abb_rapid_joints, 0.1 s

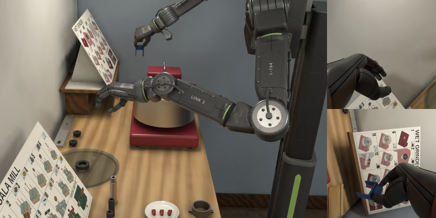R joints 94 65 -125 99 24 -34 37, 580 -394 297, 30 -51 -81, 86 51 0, 8, tips 13 25 104, 13 52 105, 6 38 53, -8 34 48, -18 34 44. L joints -15 39 0 121 3 -34 36, 501 310 304, 57 0 -82, -82 0 -57, 22, tips 12 -22 104, 18 -57 106, 3 -57 106, -11 -58 102, -23 -59 92. Torso joints 924. Base. Camera 136 1371 795, 16 -90 -40, -98 -20 5
T_ROB_R: MoveAbsJ [94.2,65.1,-124.5,98.6,24.0,-34.3,36.8], vmax, fine, tool0;
T_ROB_R: g_MoveTo 7.6;
T_ROB_R: Set_thumb [13.3,24.6,104.2];
T_ROB_R: Set_index [12.9,52.0,104.9];
T_ROB_R: Set_middle [5.9,37.6,52.6];
T_ROB_R: Set_ring [-8.2,34.4,47.9];
T_ROB_R: Set_little [-18.1,34.0,43.5];
T_ROB_L: MoveAbsJ [-14.7,38.8,-0.2,121.5,2.9,-33.9,36.2], vmax, fine, tool0;
T_ROB_L: g_MoveTo 22.4;
T_ROB_L: Set_thumb [12.5,-21.8,104.2];
T_ROB_L: Set_index [18.2,-56.6,105.6];
T_ROB_L: Set_middle [2.8,-57.2,105.6];
T_ROB_L: Set_ring [-10.7,-57.6,102.5];
T_ROB_L: Set_little [-22.9,-59.1,91.9];
Set_torso [923.8];
Set_base [0.0,0.0,0.0];

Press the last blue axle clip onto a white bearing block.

T_ROB_R: MoveAbsJ [94.1,65.1,-124.5,98.5,24.0,-34.2,36.9], vmax, fine, tool0;
T_ROB_R: g_MoveTo 0.0;
T_ROB_R: Set_thumb [14.6,37.8,100.5];
T_ROB_R: Set_index [15.6,38.7,100.5];
T_ROB_R: Set_middle [5.8,37.1,53.2];
T_ROB_R: Set_ring [-8.2,34.5,47.6];
T_ROB_R: Set_little [-17.8,34.0,43.6];
T_ROB_L: MoveAbsJ [-14.6,38.8,-0.3,121.5,2.8,-34.0,36.2], vmax, fine, tool0;
T_ROB_L: Set_index [18.1,-56.3,105.5];
T_ROB_L: Set_middle [2.9,-56.9,105.5];
T_ROB_L: Set_little [-23.5,-59.2,91.9];
Set_base [-37.6,43.5,4.1];
